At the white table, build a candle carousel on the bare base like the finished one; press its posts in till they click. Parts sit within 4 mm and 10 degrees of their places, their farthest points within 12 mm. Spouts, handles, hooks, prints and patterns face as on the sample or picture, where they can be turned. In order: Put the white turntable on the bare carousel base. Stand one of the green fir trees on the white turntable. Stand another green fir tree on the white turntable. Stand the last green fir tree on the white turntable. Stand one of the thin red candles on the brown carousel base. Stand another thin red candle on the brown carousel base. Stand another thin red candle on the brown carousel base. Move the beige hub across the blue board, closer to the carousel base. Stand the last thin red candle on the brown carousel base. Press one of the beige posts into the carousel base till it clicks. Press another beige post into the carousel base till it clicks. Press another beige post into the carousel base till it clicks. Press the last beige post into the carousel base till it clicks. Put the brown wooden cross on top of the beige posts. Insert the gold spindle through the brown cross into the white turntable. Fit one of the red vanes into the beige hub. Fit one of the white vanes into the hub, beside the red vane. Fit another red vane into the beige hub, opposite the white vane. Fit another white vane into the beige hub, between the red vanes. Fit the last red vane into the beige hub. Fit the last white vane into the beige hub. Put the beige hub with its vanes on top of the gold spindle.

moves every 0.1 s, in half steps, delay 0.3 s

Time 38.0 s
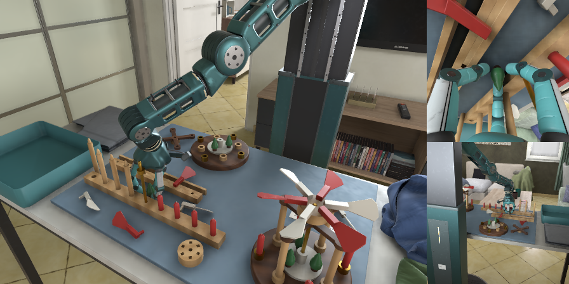C531 R459633399486599492459487410028t500477652i519511652m481511652e510540414

Rt500501500i499500500m501500500
Rt500504498i494496497m506496497
Rt500509495i488493493m512493493
Rt500513493i484491490m516490490
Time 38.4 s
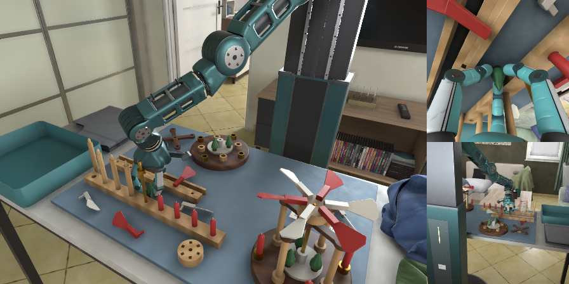C531 R459633399486599492459487410021t500481653i516509653m484510653e510540414

Rt500512494i485491491
Rm515491492
hold
hold
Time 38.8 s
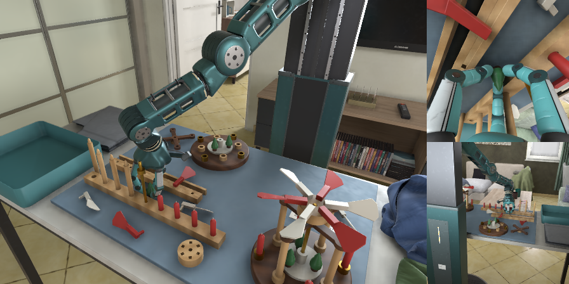C531 R459633399486599492459487410018t500482651i515509651m485509652e510540414

R500496500
R500490500
R502480501
R503470503
R506466507496506501500
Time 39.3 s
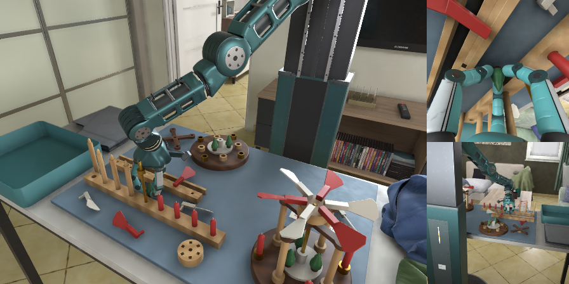C531 R459632399487599492459487410018t500483651i515509651m485509652e511542414

R506466513491516505500
R506476521484534509500
R504488530477550513500
R506496538473558514500
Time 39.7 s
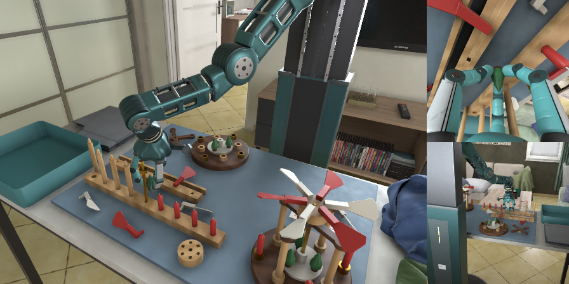C531 R460625400485598490455484412018t500483651i515509651m485509652e518550419

R509498541475562513500
R512498542477564513500
R516500543478564510500
R521502548481564507500
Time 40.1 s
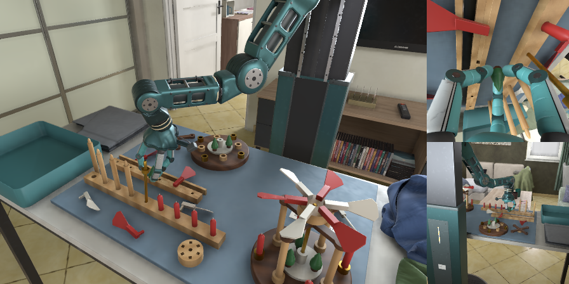C531 R461623407470594482427465441018t500483651i515509651m485509652e527559429

R524502549482566503500
R526500551483566498500
R528500550482566495500
R531500552483566492500
